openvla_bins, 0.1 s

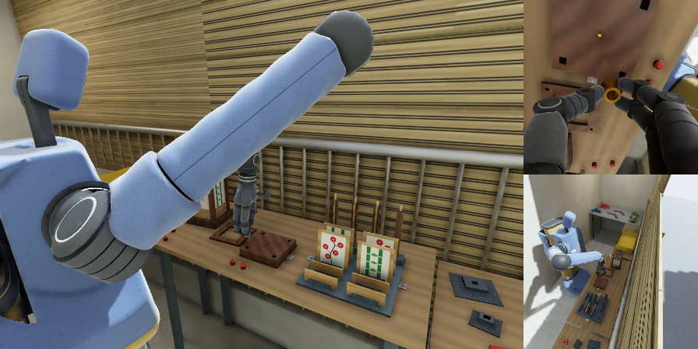R -56 194 1055, -4 95 32, -36 28 -89, 15, tips 0 -20 176, 15 20 179, -15 17 178. Base. Camera 595, -4 -95 -31

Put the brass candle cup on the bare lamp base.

140 127 127 128 114 125 1 128 128 128 128 128 128 128 128 128 128 128 128
